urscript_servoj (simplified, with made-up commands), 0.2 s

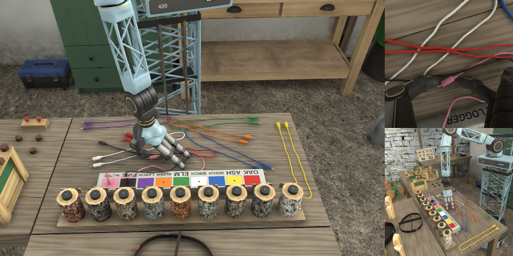R joints 33 65 10 112 124 -6 151, 563 -205 806, 3 6 -100, 55 83 6, 39, tips 0 -32 157, 30 122 159, 0 31 160, -30 125 157. Torso joints 718. Camera 1418 -291 1751, -70 19 -69, 28 96 -1
servoj([0.5711, 1.1262, 0.1678, 1.9608, 2.1558, -0.1040, 2.6419])
rq_move(189)
set_thumb([0.000, -0.032, 0.157])
set_index([0.030, 0.122, 0.159])
set_middle([0.000, 0.031, 0.160])
set_ring([-0.030, 0.125, 0.157])
set_torso([0.718])

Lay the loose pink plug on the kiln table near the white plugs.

servoj([0.5857, 1.1323, 0.1730, 1.9543, 2.1513, -0.1059, 2.6311])
rq_move(188)
set_thumb([0.000, -0.033, 0.158])
set_index([0.030, 0.126, 0.156])
set_middle([0.000, 0.030, 0.160])
